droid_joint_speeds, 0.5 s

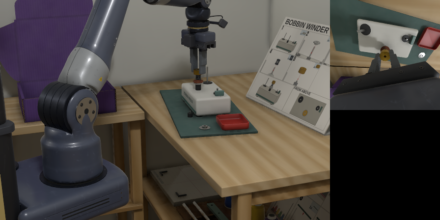R joints -12 42 58 0 79 -165, 599 120 935, 1 1 -100, -5 -100 -1, 27. Torso joints 400. Base. Camera -562 -1095 1337, 61 73 -30, 76 -65 -2

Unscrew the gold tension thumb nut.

[0.00, 0.00, 0.00, -0.01, 0.00, 0.46, 0.65, 0.000, 0.000, 0.000, 0.000]
